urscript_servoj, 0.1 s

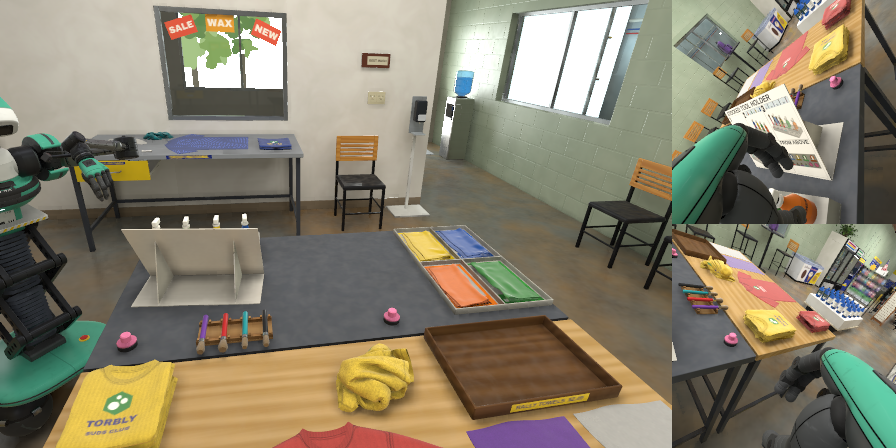R joints 82 65 -52 125 55 -86 71, 519 -222 294, 26 14 -95, 94 -27 22, 38, tips 15 21 124, 24 74 125, 6 73 125, -10 40 66, -21 39 60. L joints 101 52 -73 120 60 -82 50, 519 120 290, 22 9 -97, -94 27 -19, 38, tips 15 -20 125, 23 -74 125, 7 -73 125, -10 -40 66, -22 -39 60. Torso joints 244. Base. Camera 1865 -660 806, -41 81 -41, 88 47 4
servoj([1.4284, 1.1426, -0.9083, 2.1875, 0.9571, -1.4952, 1.2319]) # right
rq_move(155) # right
set_thumb([0.015, 0.021, 0.124]) # right
set_index([0.024, 0.074, 0.125]) # right
set_middle([0.006, 0.073, 0.125]) # right
set_ring([-0.010, 0.040, 0.066]) # right
set_little([-0.021, 0.039, 0.060]) # right
servoj([1.7639, 0.9072, -1.2720, 2.1004, 1.0420, -1.4265, 0.8663]) # left
rq_move(154) # left
set_thumb([0.015, -0.020, 0.125]) # left
set_index([0.023, -0.074, 0.125]) # left
set_middle([0.007, -0.073, 0.125]) # left
set_ring([-0.010, -0.040, 0.066]) # left
set_little([-0.022, -0.039, 0.060]) # left
set_torso([0.244])
set_base([0.000, 0.000, 0.0000])

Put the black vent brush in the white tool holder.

servoj([1.4303, 1.1401, -0.9085, 2.1899, 0.9559, -1.4994, 1.2342]) # right
set_thumb([0.015, 0.020, 0.124]) # right
servoj([1.7636, 0.9121, -1.2707, 2.1038, 1.0437, -1.4254, 0.8656]) # left
set_thumb([0.016, -0.020, 0.124]) # left
set_middle([0.007, -0.074, 0.125]) # left
set_little([-0.021, -0.039, 0.059]) # left
set_base([0.019, -0.045, 0.0410])
